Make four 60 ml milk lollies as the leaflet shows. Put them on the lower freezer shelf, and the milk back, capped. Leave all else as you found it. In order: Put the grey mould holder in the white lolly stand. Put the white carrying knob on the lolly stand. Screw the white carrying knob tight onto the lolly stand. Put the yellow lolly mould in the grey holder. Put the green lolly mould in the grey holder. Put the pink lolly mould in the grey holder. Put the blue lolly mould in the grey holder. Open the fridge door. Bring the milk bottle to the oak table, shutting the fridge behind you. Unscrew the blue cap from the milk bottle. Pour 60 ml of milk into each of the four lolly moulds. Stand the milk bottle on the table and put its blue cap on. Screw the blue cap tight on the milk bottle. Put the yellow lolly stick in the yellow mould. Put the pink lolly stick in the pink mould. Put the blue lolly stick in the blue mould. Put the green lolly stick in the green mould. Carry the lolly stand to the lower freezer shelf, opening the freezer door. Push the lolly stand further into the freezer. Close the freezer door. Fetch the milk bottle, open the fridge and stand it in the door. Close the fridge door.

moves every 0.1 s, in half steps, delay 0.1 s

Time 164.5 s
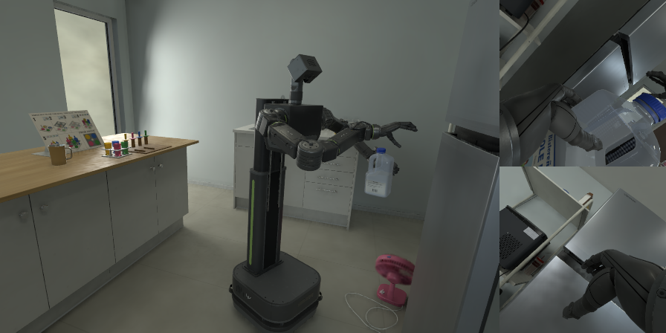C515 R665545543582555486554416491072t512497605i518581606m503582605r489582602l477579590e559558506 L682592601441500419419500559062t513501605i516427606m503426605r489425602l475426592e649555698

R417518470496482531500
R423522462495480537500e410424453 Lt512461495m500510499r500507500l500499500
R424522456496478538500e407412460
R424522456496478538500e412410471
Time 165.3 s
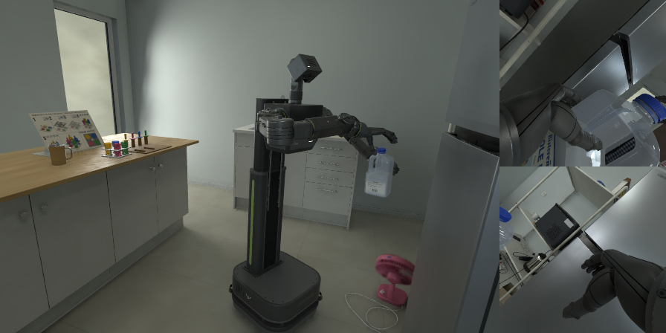C515 R638554531556583498582445513072t512497605i518581606m503582605r489582602l477579590e529536494 L682592601441500419419500559062t513501605i516427606m502426606r488425602l476425592e649555698

R426518455498480537500
R426520455498480537500
R427520457497480535500 Lm501511499l499500500
R427520457495478537500
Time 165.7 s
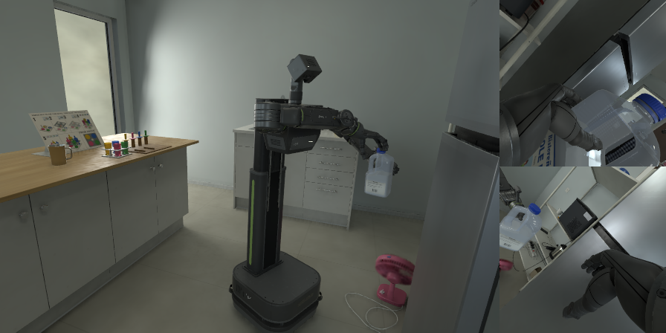C515 R623559522534594501591467526072t512497605i518581606m503582605r489582602l477579590e515522495 L682592601441500419419500559062t513501605i516427606m502426606r488425602l476426592e648556699

R426522459496478538500
R426522459496478538500
R428522463497478535500
R437520465496482531500
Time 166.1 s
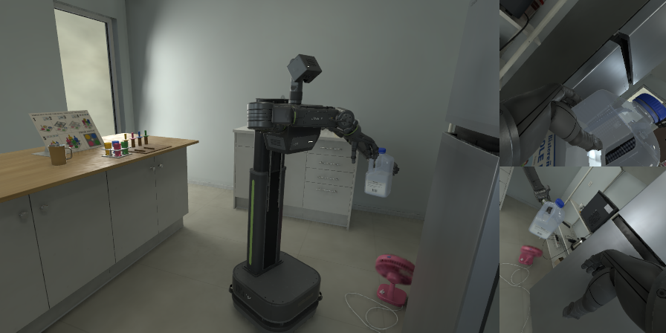C515 R612563516515599501592486537072t512497605i518581606m503582605r489582602l477579590e511523496 L682592601441500419419500559062t513501605i516427606m502426606r488425602l476426592e648556698

R449514473497486525500
R465508482497490518500e501490502
R480502491e503492501
R491500497 Ll498500500
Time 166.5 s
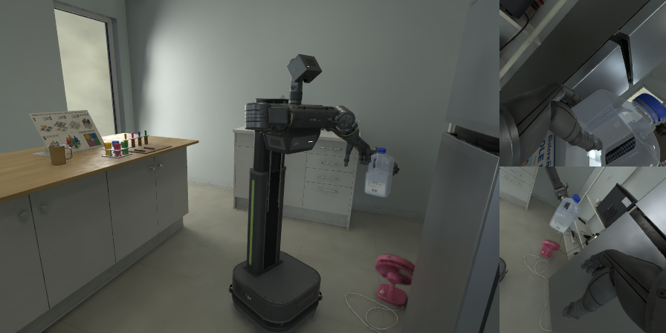C515 R604566511501600500589499545072t512497605i518581606m503582605r489582602l477579590e509524496 L682592601441500419419500559062t513501605i516427606m502426606r488425602l476425592e648556699

hold
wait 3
R497500499
hold
hold
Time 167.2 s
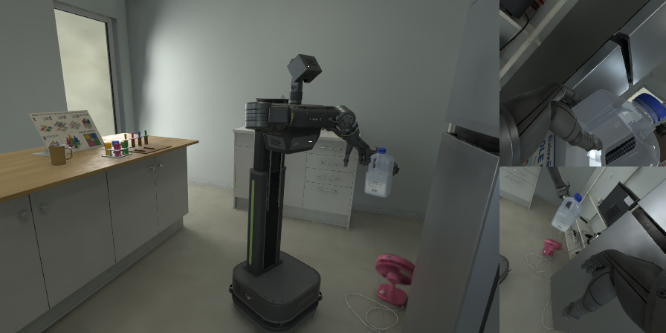C515 R604566511500600500589500546072t512497605i518581606m503582605r489582602l477579590e510523496 L682592601441500419419500559062t513501605i516427606m502426606r488425602l475425592e648556698

R496500500
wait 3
Rt500499500i500501500r500499500
Rt500497500i501504500m501502500r500486499l499500500
Rt500494499i501506499m501505500r501463488l502475501
Rt500494499i502505499m502507500r502456467l505455485
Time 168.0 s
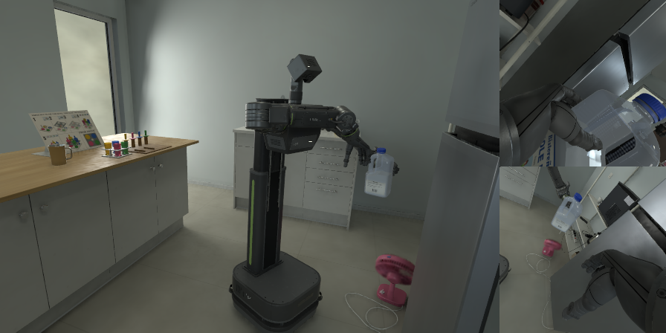C515 R604566511500600500589500546079t512494604i519586605m504584606r490564600l477572592e510523496 L682592601441500419419500559062t513501605i516427606m502426606r488425602l475425592e648556698

Ri501503499r502470457l505459465
Rt500497499r501489468l501481461
Rl501498477
Rr500500496l501501494
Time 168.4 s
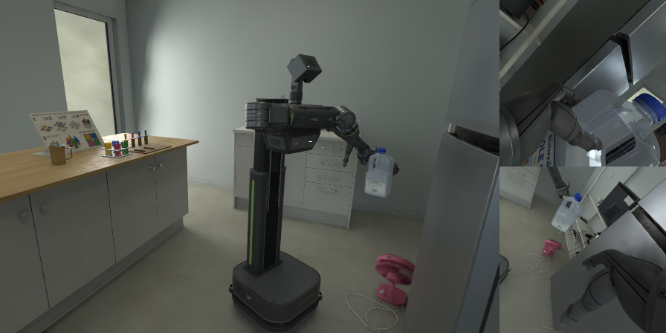C515 R604566511500600500589500546081t512490603i520589604m505589606r491534558l482532555e510523496 L682592601441500419419500559062t513501605i516427606m502426606r488425602l475425592e648556698

R496498500l501500498
R496494500 L496490500
R496484500l500501498e503484501 L496480500e505482497
R496472500l500500499e503472501 L497468499m501511498r501507500l498500500e507468496
R496460500l500500499e502458499 L497454499e507454496
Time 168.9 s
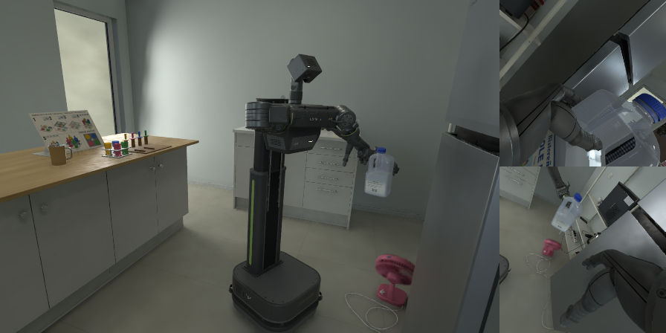C515 R604565511500600500589500546081t512489603i520589604m505589605r491534556l482532551e510523496 L682591601441500419419500559062t513501605i516427606m502426606r488425602l475425592e648555699

R496450500e502450499 L496444500e503446498
R496438500e503444501 L496432500e503440501
R496438500e503448501 L496432500e501442502
R496442500e503450501 L496436500500502504500e503446501
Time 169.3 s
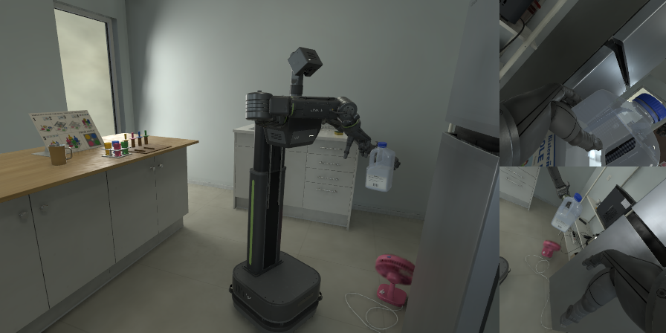C515 R604557511500600500589500546081t512489603i520589604m505589606r491534556l482532550e510514496 L682583601441500419419500559062t513501605i516427606m502426606r488425602l474425592e648546699

R496450500e502454499 L496446500e503452498
R496450500e502452499 L496446500e503450498
R496450500e502452499 L496444500e502448499
R496446500e502450499 L496440500e502446499
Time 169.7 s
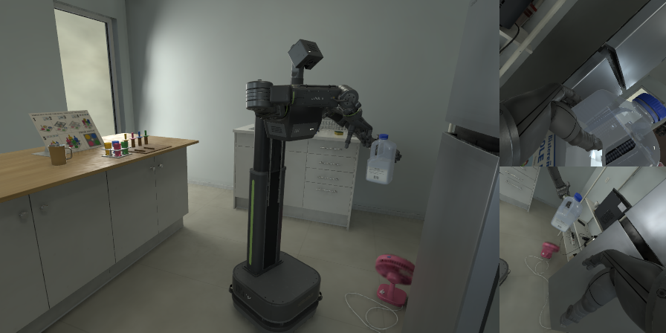C515 R604548511500600500589500546081t512489603i520589604m505589605r491534556l482532550e510506496 L682573601441499419419499559062t513501605i516427606m502426606r488425602l474425592e648538699

R494446502e502448499 L496440500e503444498
R494444502e502446499 L496440500e503442498
R496446500e502444499 L496440500e503442498
R496442500e503444501 L496438500e503440498
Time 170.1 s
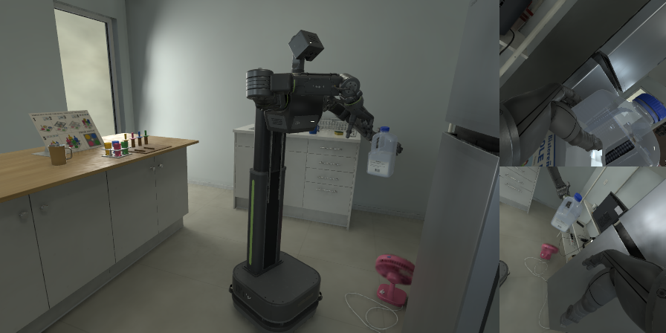C515 R604538511500600500589500546081t512489603i520589604m505589605r491534556l482532550e510496496 L682564601441499419419499559062t513501605i516427606m502426606r488425602l474425592e648528699

R496444500e503446501 L496438500e503442498
R496446500e503448501 L496442500e503444498
R496450500e502450499 L496444500e503448498
R496448500e502448499 L496442500e503446498
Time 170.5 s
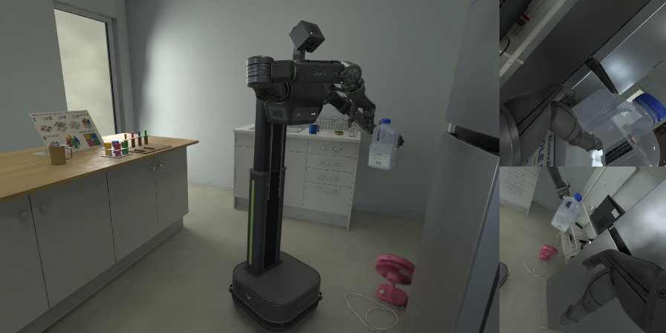C515 R604529511500600500589500546081t512489603i520589604m505589605r491534556l482532550e510487496 L682554601441499419419499559062t513501605i516427606m502426606r488425602l474425592e648518699

R496446500e502448499 L496442500e503444498
R494444502e502446499 L494440499e503444498
R494448502e502446499 L494444499e503446498
R494456502e502450499 L496450500e504450495
